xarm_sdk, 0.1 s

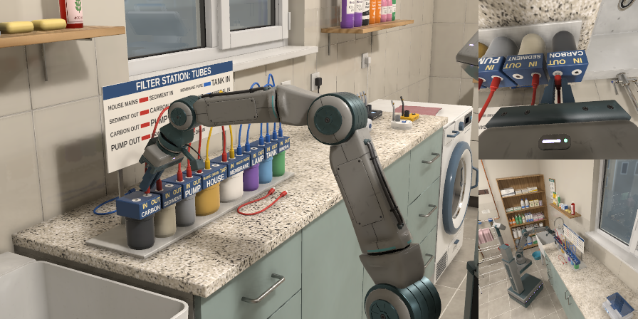R 569 -380 1064, 47 -32 -82, 56 83 -1, 13. Base. Camera 420 1108 1523, -5 -96 -26, -100 5 -2
arm.set_servo_cartesian([569.1, -379.6, 1063.9, -179.6, 34.9, 146.3])
arm.set_gripper_position(98)
base.move(0.0, 0.0, 0.0)

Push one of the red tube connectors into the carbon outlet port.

arm.set_servo_cartesian([569.7, -378.8, 1051.9, -179.5, 34.6, 146.3])
arm.set_gripper_position(0)
base.move(-0.1, 0.0, 0.0)
